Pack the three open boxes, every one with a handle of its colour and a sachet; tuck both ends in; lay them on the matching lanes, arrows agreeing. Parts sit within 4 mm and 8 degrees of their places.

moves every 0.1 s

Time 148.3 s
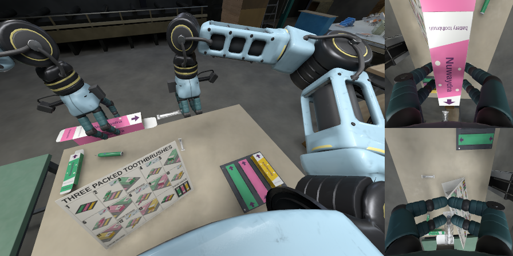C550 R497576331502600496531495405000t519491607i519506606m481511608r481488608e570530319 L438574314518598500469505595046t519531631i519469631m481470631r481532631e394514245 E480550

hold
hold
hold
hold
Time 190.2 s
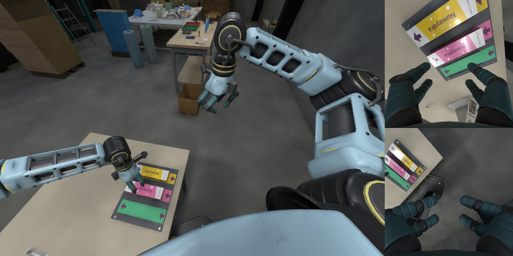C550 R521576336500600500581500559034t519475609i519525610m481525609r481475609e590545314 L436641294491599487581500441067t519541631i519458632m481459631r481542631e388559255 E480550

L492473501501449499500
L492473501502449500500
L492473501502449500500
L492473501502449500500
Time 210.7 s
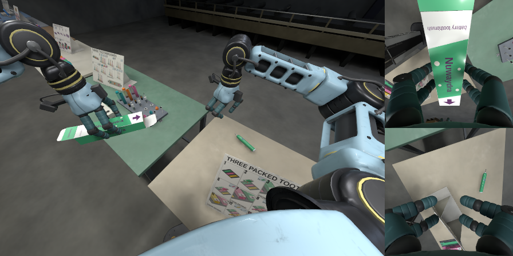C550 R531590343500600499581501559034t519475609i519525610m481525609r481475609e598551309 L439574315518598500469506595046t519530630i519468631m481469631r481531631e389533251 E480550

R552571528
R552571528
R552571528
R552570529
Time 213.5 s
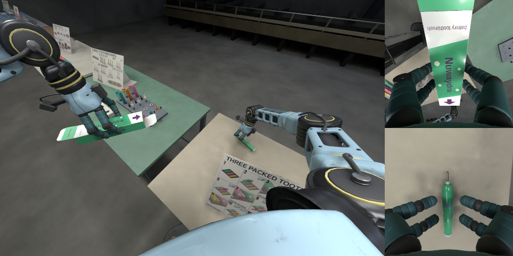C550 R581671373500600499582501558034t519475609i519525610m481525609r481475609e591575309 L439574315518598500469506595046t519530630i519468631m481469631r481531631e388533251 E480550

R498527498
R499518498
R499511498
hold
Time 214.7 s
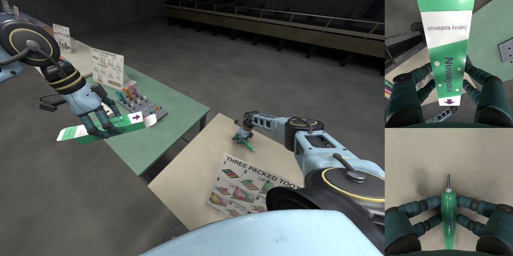C550 R581679373500600500582500557021t519482610i519519610m481519610r481481610e586580309 L439574315518598500469506595046t519530630i519468631m481469631r481531631e388533251 E480550

Rt500501499i500498499m500498499r500502499
Rt500502497i500495496m500495496r500504497
Rt500504496i500492494m500493494r500507495
Rt500505496m500492495
Rm500493496
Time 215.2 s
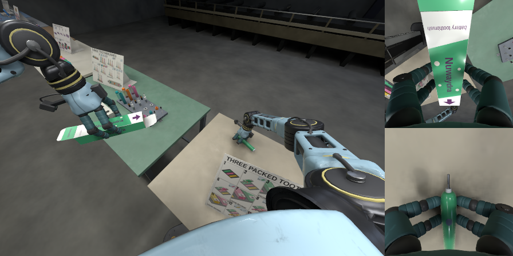C550 R581679372500600500582500557020t519482609i519518609m481518609r481482609e586580309 L439574315518598500469506595046t519530630i519468631m481469631r481531631e388533251 E480550

hold
Rt500504498
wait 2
R500489498 L498500497
R499479498500501500500 L497500495
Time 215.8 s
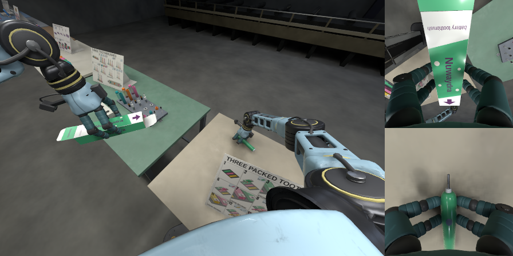C550 R581678372500600500582500557020t519482609i519518609m481518609r481482609e587580309 L439574315518598500469506595046t519530630i519468631m481469631r481531631e388533251 E480550

R495466496500504500500 L497500494
R488457492500509500500 L497500494
R478447486500518500500
R468441480500526500500
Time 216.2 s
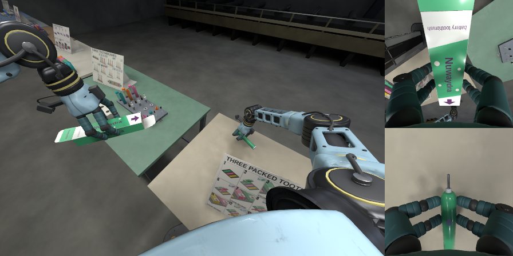C550 R577666371500600501588499548020t519482609i519518609m481518609r481482609e595572307 L438574314518598500469506595046t519530630i519468631m481469631r481531631e387533250 E480550

R459436474500534499500
R452434470500539499500
R449433468500543499500
R447433467499545499500
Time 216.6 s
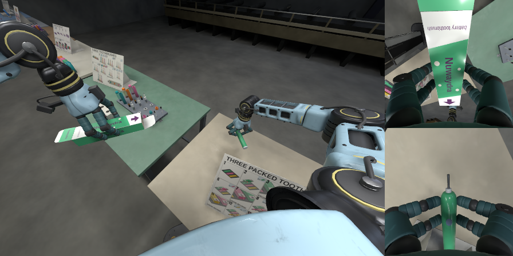C550 R563646362501600502599498510020t519482609i519518609m481518609r481482609e603564303 L438574314518598500469506595046t519530630i519468631m481469631r481531631e387533250 E480550

R446433467499545500500 L499500498501500500500
R446433467499545499500e498485505
R446433467499545499500e493485510
R446432467499546499500
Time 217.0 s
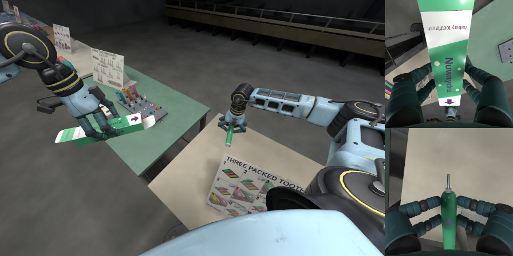C550 R547626353502600501593498464020t519482609i519518609m481518609r481482609e604559303 L438574314518598501469505595046t519530630i519468631m481469631r481531631e387533250 E480550

R446433467498546499500
R446432467498545499500
R446433467498545499500
R446432467498545499500
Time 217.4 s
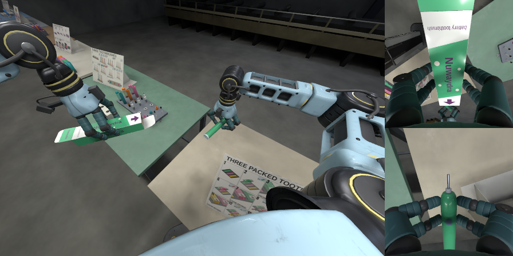C550 R531606344503600499566497425020t519482609i519518609m481518609r481482609e599555308 L438574314518598501469505595046t519530630i519468631m481469631r481531631e387533250 E480550

R446433467498545499500
R446433467498545499500
R446436467498543499500e455472525
R446441468498540500500e453464521
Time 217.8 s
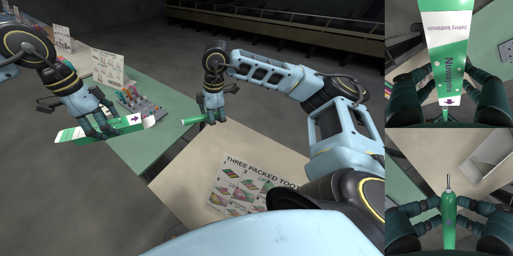C550 R515586334503600497525496403020t519482609i519518609m481518609r481482609e588550316 L438574314518598501469505595046t519530630i519468631m481469631r481531631e387533250 E480550

R449452471498533500500e455462516
R454464475498525500500e459465511
R463478481499516500500
R473488487499509500500 L501499499
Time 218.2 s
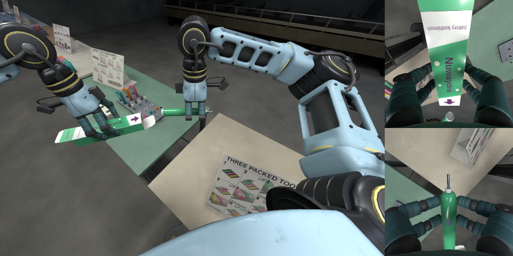C550 R502576327503600495499495400020t519482609i519518609m481518609r481482609e576539320 L438574314518598501469505595046t519530630i519468631m481469631r481531631e388533250 E480550

R484495492
hold
hold
R500499498500500501500
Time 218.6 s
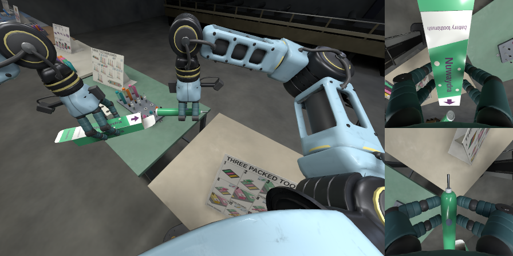C550 R499575326502600495497495400020t519482609i519518609m481518609r481482609e572537321 L438574314518598501469505595046t519530630i519468631m481469631r481531631e388533250 E480550

hold
hold
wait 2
R501500499 L500500498
R502501499
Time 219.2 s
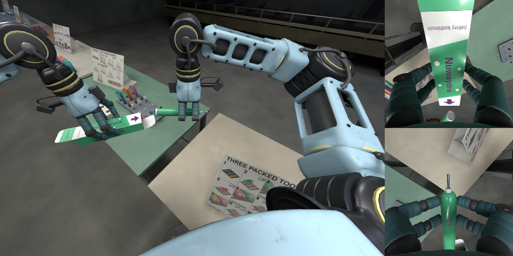C550 R499575326502600495497495400020t519482609i519518609m481518609r481482609e572538321 L438574314518598501469505595046t519530630i519468631m481469631r481531631e388533250 E480550

L500500498
Rr500507495
hold
hold
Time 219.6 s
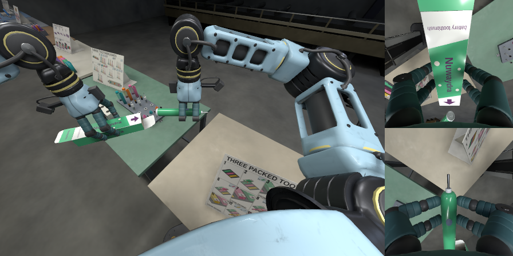C550 R499575326502600495497495400020t519482609i519518609m481518609r481482609e572538321 L438574314518598501469505595046t519530630i519468631m481469631r481531631e387533250 E480550

R492501499501498500500
R484504499501497500500
R478508497
R477510494501498500500
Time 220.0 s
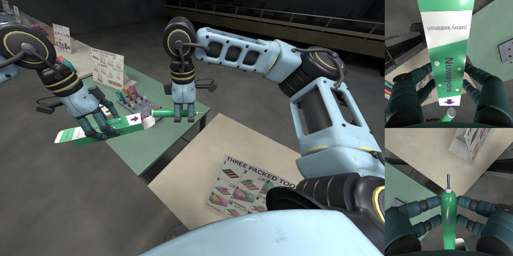C550 R494577326502600495500495400020t519482609i519518609m481518609r481482609e569538322 L438574314518598501469505595046t519530630i519468631m481469631r481531631e387533250 E480550

R479510492
R481509491
R483506492
R484504493
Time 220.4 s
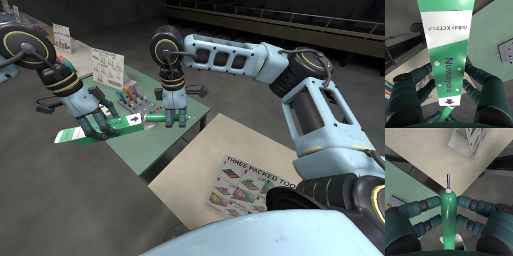C550 R489580324503600496500496400020t519482609i519518609m481518609r481482608e563538323 L438574314518598501469505595046t519530630i519468631m481469631r481531631e388533250 E480550

R482501496500496501500
R479501499500492501500
R474500502500487501500
R471501505500484501500
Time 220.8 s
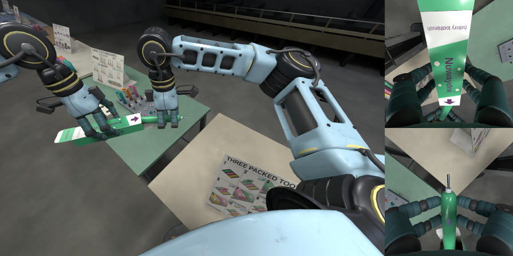C550 R482580324502600496508496400020t519482609i519518609m481518609r481482608e557538323 L438574314518598501469505595046t519530630i519468631m481469631r481531631e388533250 E480550

R469501506500483501500
R470501506500483501500
R471501504500485502500
R474501503500487502500
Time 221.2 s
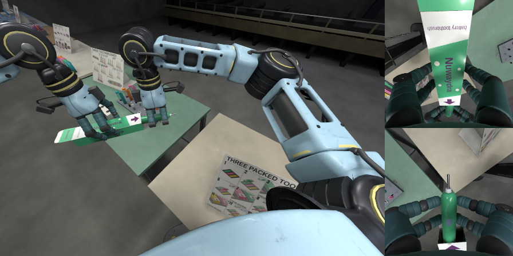C550 R472581326503600495526495403020t519482609i519518609m481518609r481482608e548538323 L438574314518598501469505595046t519530630i519468631m481469631r481531631e388533250 E480550

R479500502501490502500
R485500501501493501500t500503499i500495497m500495497r500505497
Rt500501500i500498499m500498499r500502499
R496500500t500499500i500501500m500501500r500499500
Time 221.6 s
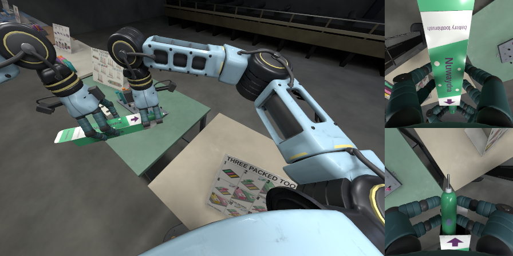C550 R468581326502600496533495406021t519482609i519518609m481519609r481482609e542539322 L438574314518598501469505595046t519530630i519468631m481469631r481531631e388533250 E480550

Rt500497500i500503500m500503500r500497500
Rt500495500i500505500m500505500r500495500
Rt500494500i500506500m500506500r500494500
hold
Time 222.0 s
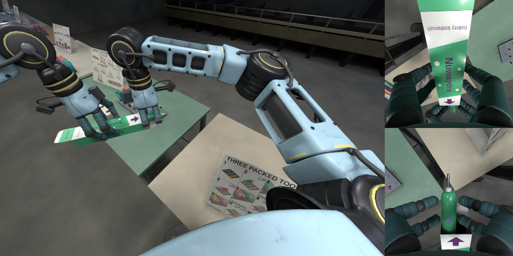C550 R467581327502600496533496406031t519476609i519524609m481524609r481476609e541539322 L438574314518598501469505595046t519530630i519468631m481469631r481531631e388533250 E480550

Rt500498500
R505499500500499500500i500501500m500501500r500499500
R520499506500495500500
R537498513499490500500
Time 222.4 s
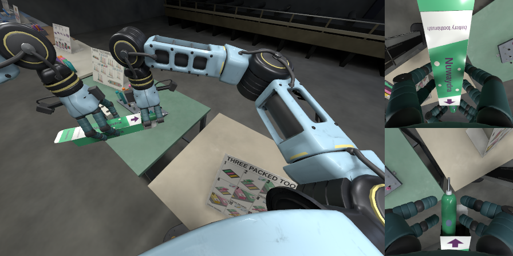C550 R469581328502600496535496406034t519475609i519525609m481525609r481475609e543539322 L438574314518598501469505595046t519530630i519468631m481469631r481531631e388533250 E480550

R547498519499486500500
R548498521499482501500
R539499520499479501500
R527500519499477502500
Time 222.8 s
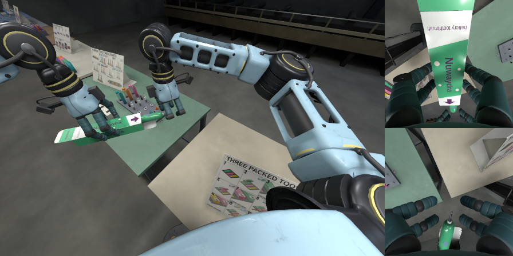C550 R482580334501600496552495415034t519475609i519525609m481525609r481475609e554540324 L438574314518598501469505595046t519530630i519468631m481469631r481531631e387533249 E480550

R513500517499476503500
R503500516499476505500
R495500512499479505500
R490500508499483505500
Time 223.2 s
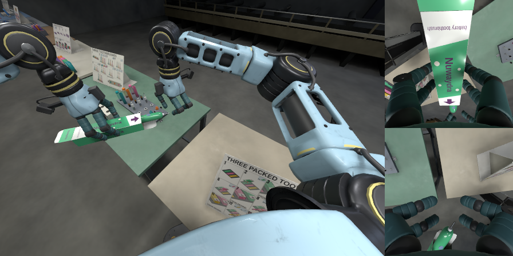C550 R483581339498600494571497430034t519475609i519525609m481525609r481475609e558542324 L438574314518598501469505595046t519530630i519468631m481469631r481531631e388533250 E480550

R484501502499488504500
R479501496
R472500490
R466500486
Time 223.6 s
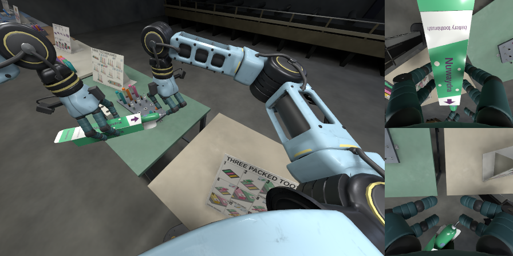C550 R477581338496600493577498436034t519475609i519525609m481525609r481475609e552542324 L438574314518598501469505595046t519530630i519468631m481469631r481531631e387533249 E480550

R461500484
R459500483
R462500484
R467500486
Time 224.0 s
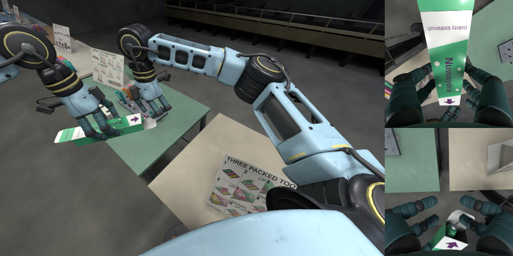C550 R465581334497600493577498436034t519475609i519525609m481525609r481475609e542541322 L438574314518598501469505595046t519530630i519468631m481469631r481531631e388533250 E480550

R475500489
R482499491
R489499494
R493499496
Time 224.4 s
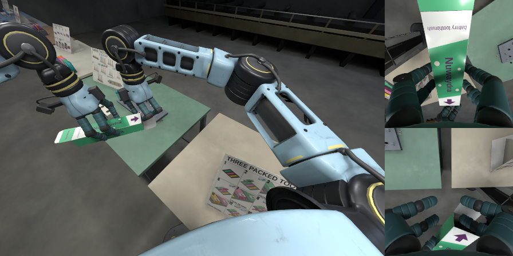C550 R459581331496600493577498436034t519475609i519525609m481525609r481475609e535541321 L438574314518598501469505595046t519530630i519468631m481469631r481531631e388533250 E480550

hold
hold
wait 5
R503499499
hold
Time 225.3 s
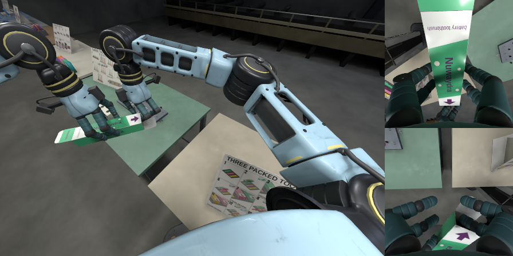C550 R458581331496600493577498436034t519475609i519525609m481525609r481475609e534541320 L438574314518598501469505595046t519530630i519468631m481469631r481531631e388533250 E480550

hold
hold
hold
B498498499
B492494496
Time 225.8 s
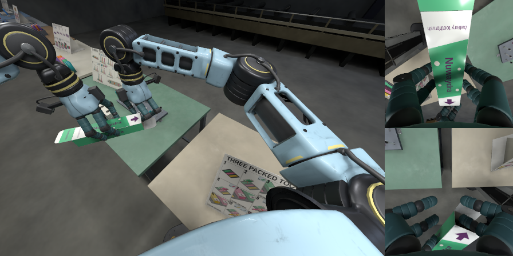C550 R458581331496600493577498436034t519475609i519525609m481525609r481475609e534541320 L438574314518598501469505595046t519530630i519468631m481469631r481531631e388533249 E480550

B484487492
B474480487
B466474483
R507498496 B458469479
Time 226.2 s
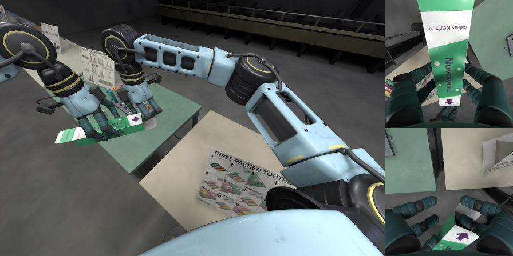C550 R459581331496600493577498436034t519475609i519525609m481525609r481475609e533540321 L439574313518598501469505595046t519530630i519468631m481469631r481531631e387533249 E480550

B453465476
B448461473
B445459472
B443458472
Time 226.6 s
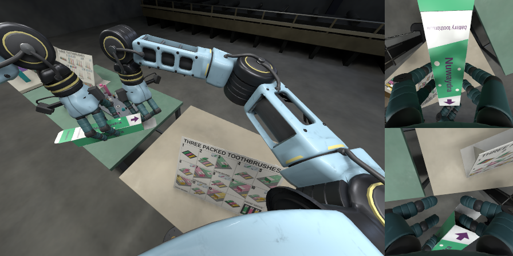C550 R458581331496600493577498436034t519475609i519525609m481525609r481475609e530541322 L438574313518598501469505595046t519530630i519468631m481469631r481531631e385533250 E480550

B444458472
B446459472
B449462474
B454466477
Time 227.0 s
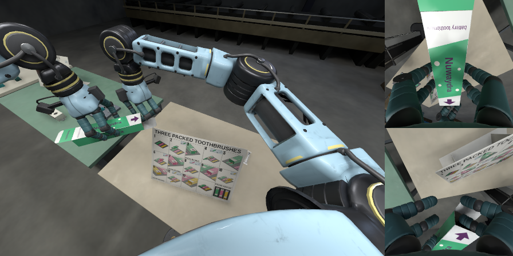C550 R458581331496600493577499436034t519475609i519525609m481525609r481475609e530541323 L438574314518598501469505595046t519530630i519468631m481469631r481531631e384533250 E480550

B461470480
B468476483
B476482488
B485489492
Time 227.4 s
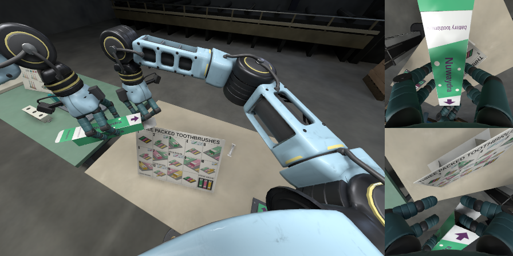C550 R457581332496600493577499436034t519475609i519525609m481525609r481475609e531541322 L438574314518598501469505595046t519530630i519468631m481469631r481531631e386533251 E480550

hold
hold
hold
hold
